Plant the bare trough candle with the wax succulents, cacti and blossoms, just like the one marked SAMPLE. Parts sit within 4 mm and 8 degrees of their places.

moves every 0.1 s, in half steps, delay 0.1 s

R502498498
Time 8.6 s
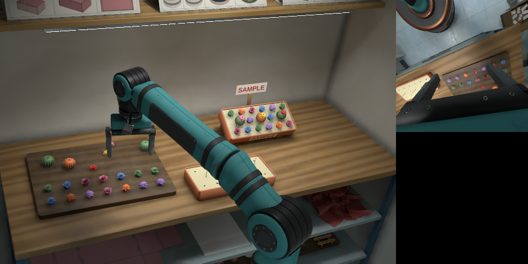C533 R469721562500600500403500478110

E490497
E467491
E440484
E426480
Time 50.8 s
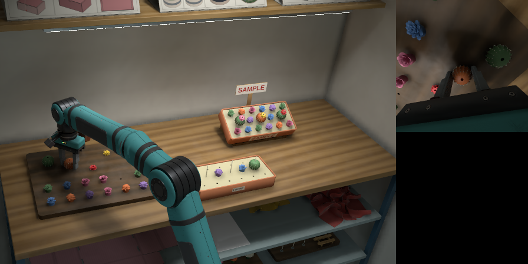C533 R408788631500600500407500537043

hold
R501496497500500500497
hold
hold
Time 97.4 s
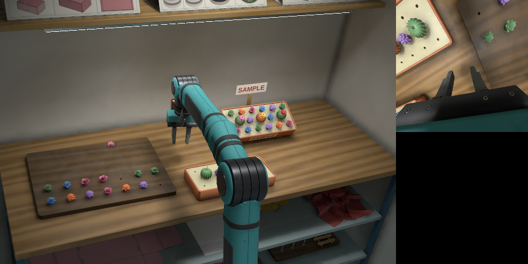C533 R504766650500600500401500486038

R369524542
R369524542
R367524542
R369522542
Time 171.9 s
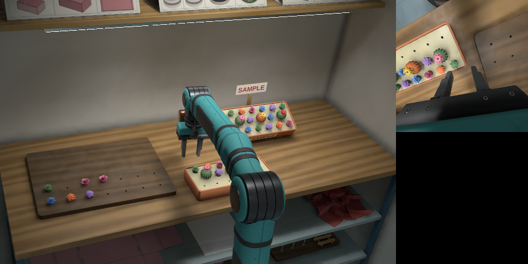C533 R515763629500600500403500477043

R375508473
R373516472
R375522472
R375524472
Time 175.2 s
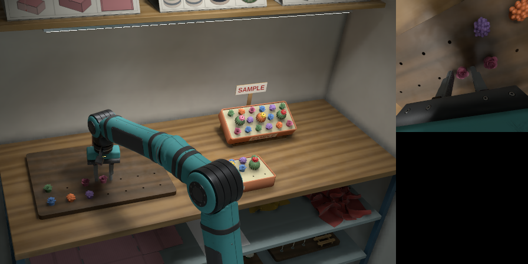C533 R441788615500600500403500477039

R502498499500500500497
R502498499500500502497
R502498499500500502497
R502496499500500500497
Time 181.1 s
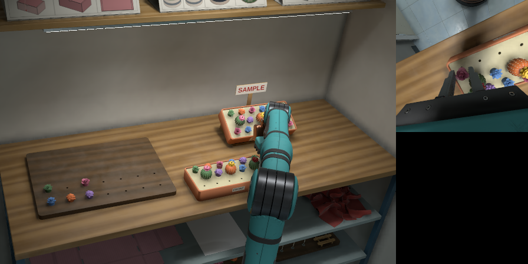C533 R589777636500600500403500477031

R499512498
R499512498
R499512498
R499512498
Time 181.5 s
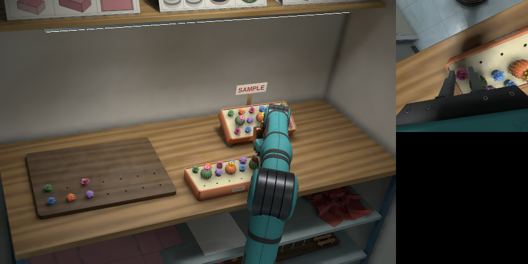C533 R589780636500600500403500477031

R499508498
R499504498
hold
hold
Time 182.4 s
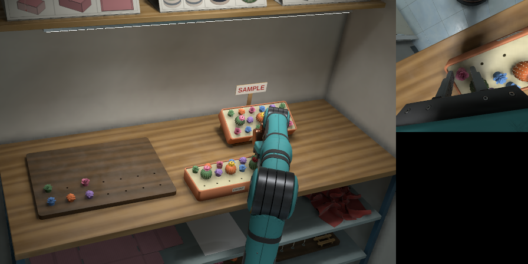C533 R589782636500600500403500477039

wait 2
R499476498
R499450498
R493416496
R481394493502500500504
R446404483
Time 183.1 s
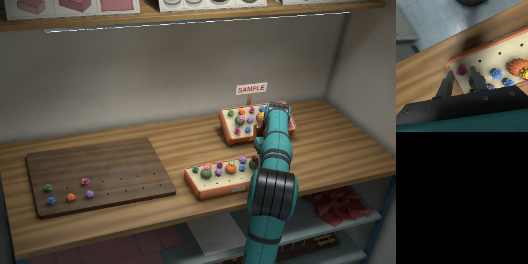C533 R589775636500600500403500477039

R410428473
R381462464
R369484461
R368498458
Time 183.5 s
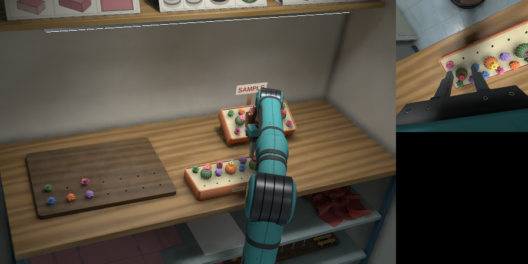C533 R576762632500600500403500477043

R366504460
R366506458
R364506459
R366506458
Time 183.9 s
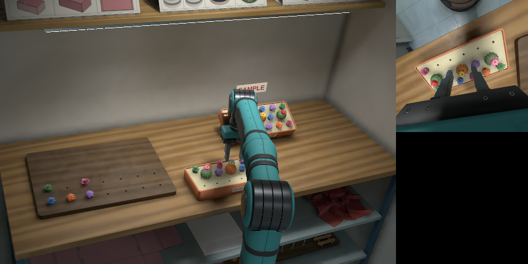C533 R553762625500600500403501477043

R366506460
R366506460
R366508460
R366510460
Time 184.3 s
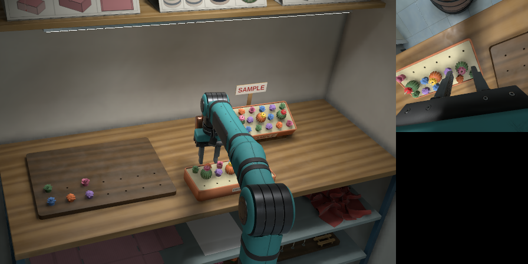C533 R530763619501600500403501477043

R366510460
R366512460
R366512460
R366512460
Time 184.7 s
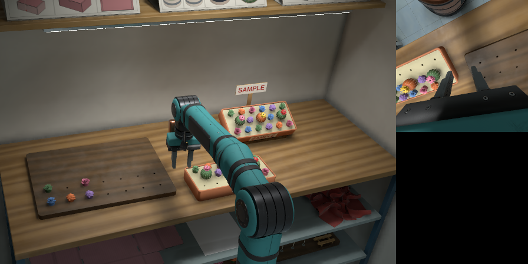C533 R506765612501600500403501477043

R366512460
R368512460
R368512460
R368512460
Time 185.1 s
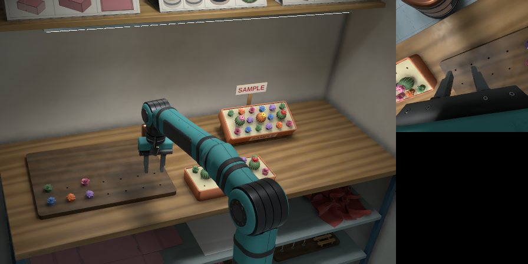C533 R483768605501600500403501477043

R366514460
R366512460
R368514460
R368514460
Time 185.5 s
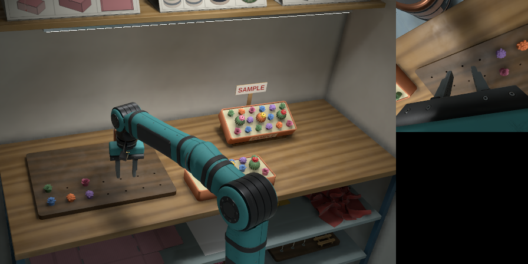C533 R460770598501600500403501477043

R368512460
R368512460
R371514461
R385520466
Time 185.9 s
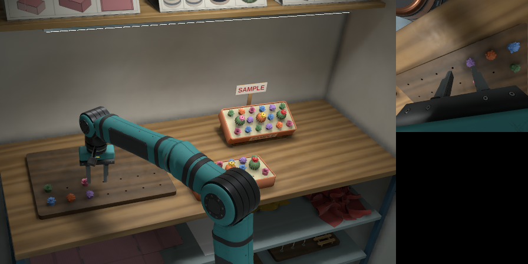C533 R437773591501600500403501477043

R404528471
R441534482
R472536489
R495524497
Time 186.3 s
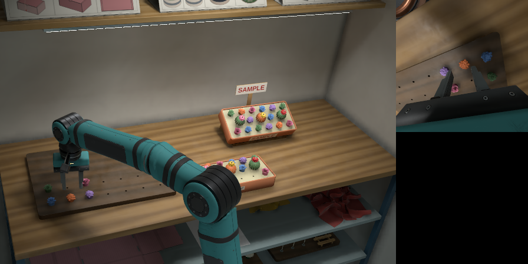C533 R419777586501600500403501477043

hold
hold
R502498499
hold
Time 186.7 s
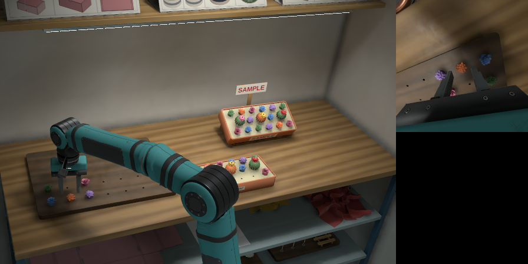C533 R418781586500600500403500477043

hold
hold
R504498499
R506498499
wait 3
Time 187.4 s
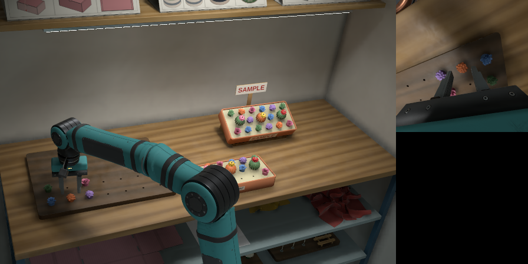C533 R418781586500600500403500477043

R502506500
R502518500
R502530500
R500532498500500500497
R502528499
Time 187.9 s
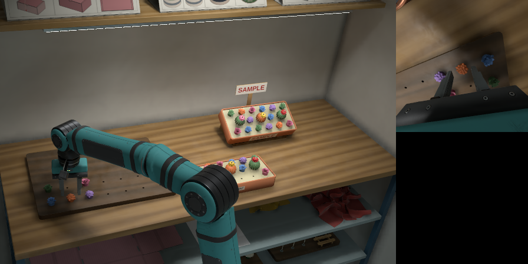C533 R418784586500600500403500477043

R502520499500500500497
R502510499
R502502499500500500497
hold
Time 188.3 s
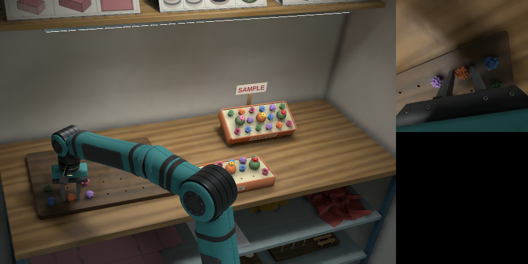C533 R418789586500600500403500477037

R502496499500500500497
hold
R500496498500500500497
hold
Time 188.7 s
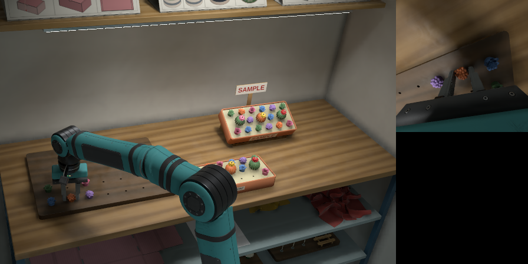C533 R418789586500600500403500477031

R502498499500500500497
hold
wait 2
R502476499
R502450499
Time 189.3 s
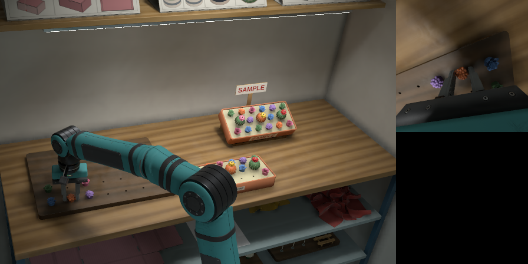C533 R418789586500600500403500477031

R512416503
R527398506
R562406517
R597430525
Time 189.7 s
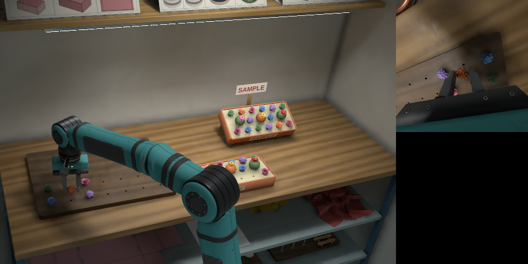C533 R420777587500600500403500477031

R622456531
R632472533
R634480534
R635484536
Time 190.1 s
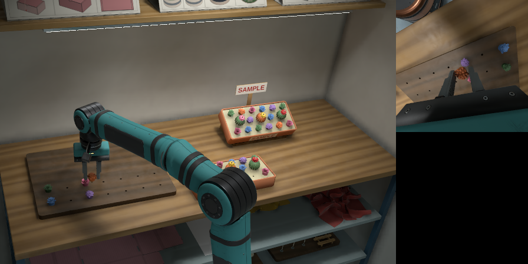C533 R438768592500600500403500477031

R635484536
R635484536
R635484536
R635484536
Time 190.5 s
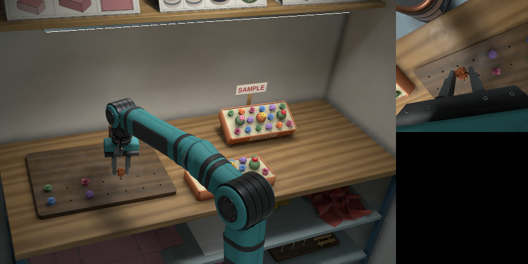C533 R461766598500600500403500477031

R637486536
R637484537
R635486536
R635486536
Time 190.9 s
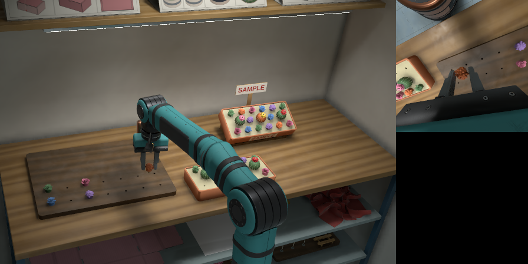C533 R485763605500600500403500477031

R635484536
R635484536
R635486536
R635488536
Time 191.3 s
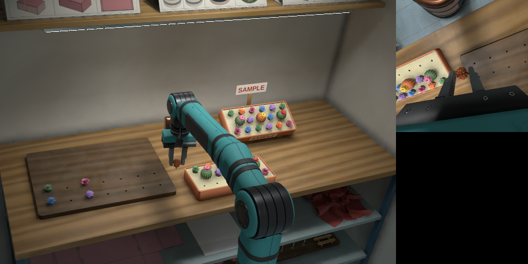C533 R508761611500600500403500477031

R637490536
R635492536
R635500536
R635506536
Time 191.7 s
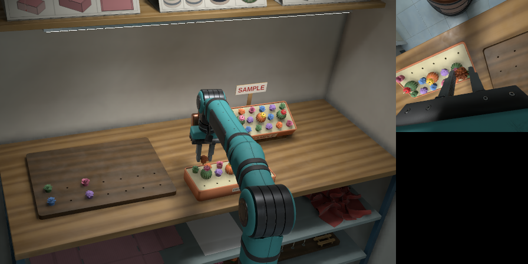C533 R531760618500600500403499477031

R635516538
R633522538
R631532537
R628538534
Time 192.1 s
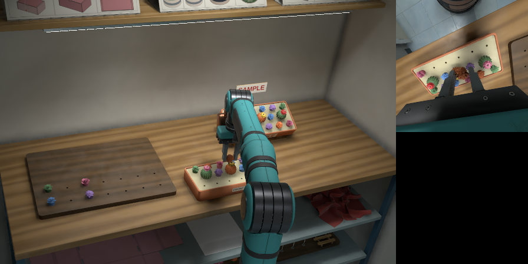C533 R555762624500600500403499477031

R610546528
R589552523
R554552515
R525546508
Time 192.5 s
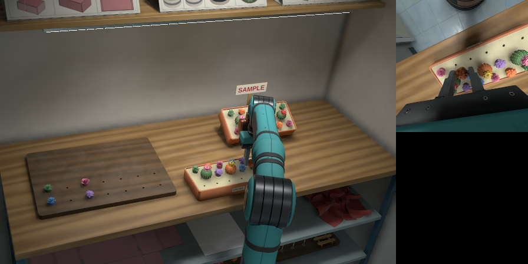C533 R575770630500600500403499477031

R506530501
hold
hold
hold
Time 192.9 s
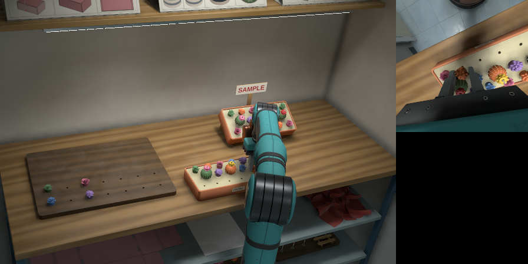C533 R578776631500600500403500477031

hold
hold
hold
R497498497
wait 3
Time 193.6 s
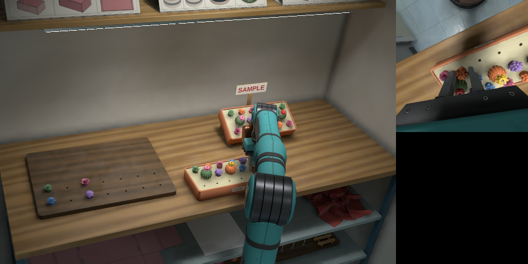C533 R578776631500600500403500477031

hold
R499500498
R498504500
R498508500
R500510500
R500512498
